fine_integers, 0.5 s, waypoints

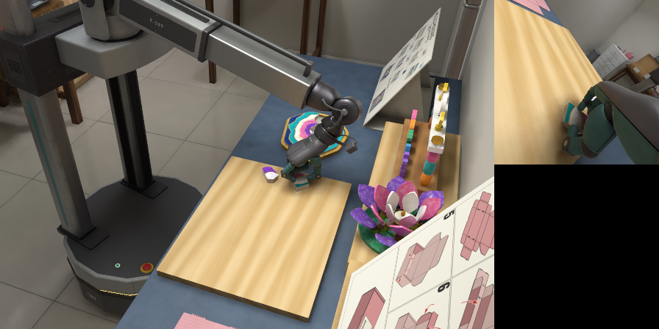R 719 -37 828, 0 0 -100, -69 -73 1, 12, tips 17 24 105, 17 69 105, 7 33 76, -8 28 69, -16 30 60. Base. Camera 1160 -957 1682, -44 65 -62, 83 56 0
71917,-3667,82795,29129,-11620,-39,1156,1723,2427,10472,1733,6915,10524,681,3252,7636,-770,2841,6915,-1625,2994,6017,0,0,0

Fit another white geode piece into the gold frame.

70823,-51,85369,30421,-7853,30,0,1718,3182,10178,1862,6083,10203,683,3158,7102,-812,2821,6378,-1622,3100,5773,-1,4,0
